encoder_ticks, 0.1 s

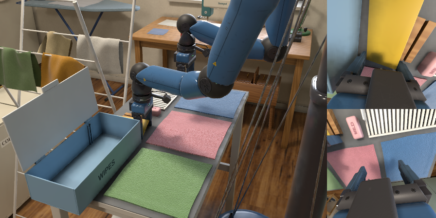R joints -10 -6 116 0 -110 10, 386 -160 135, 0 0 -100, 0 -100 0, 94. L joints -23 13 71 0 -84 28, 477 48 12, 0 0 -100, 8 -100 0, 84. Torso joints 805. Base. Camera -4 1001 679, 34 -81 -48, -92 -38 -1
1932,1982,3366,2048,796,2165,94,1788,2197,2857,2047,1092,2361,84,805,0,0,2048

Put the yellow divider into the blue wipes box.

1932,1983,3366,2048,796,2164,94,1788,2197,2856,2047,1093,2361,82,805,0,0,2048
